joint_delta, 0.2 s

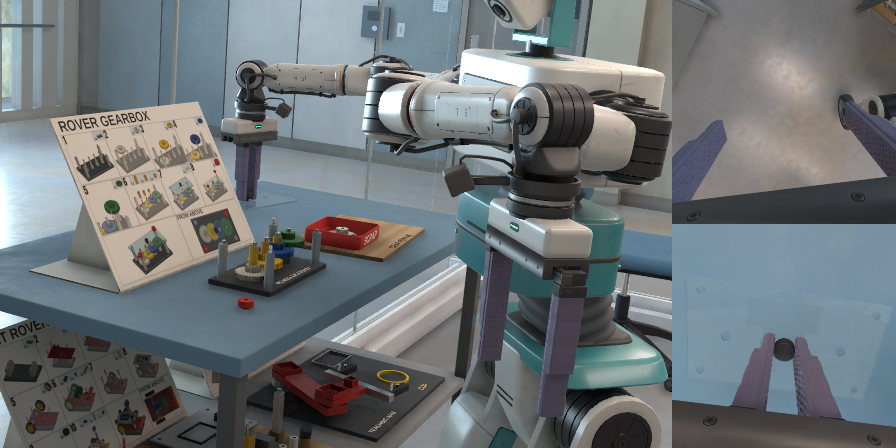R joints 72 82 -74 54 -91 88 26, 365 -707 906, 0 0 -100, 81 59 0, 21. L joints 94 -7 82 109 83 96 77, 314 516 994, 0 0 -100, 0 -100 0, 128. Torso joints 367. Base. Camera 756 1340 1351, -27 -93 -23, -96 26 8

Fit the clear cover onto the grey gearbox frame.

R545542532580474576478479 L500500500500500500499500 B500500500
